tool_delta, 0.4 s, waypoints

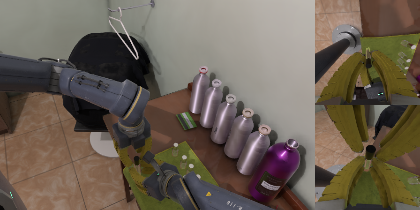R -50 709 414, -60 55 58, 69 0 72, 13. L -59 654 426, 0 100 0, 87 0 49, 25. Camera 756, 1 71 71, 100 -2 0

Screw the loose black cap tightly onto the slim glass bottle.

R500500500500500500490 L495490499500500406499
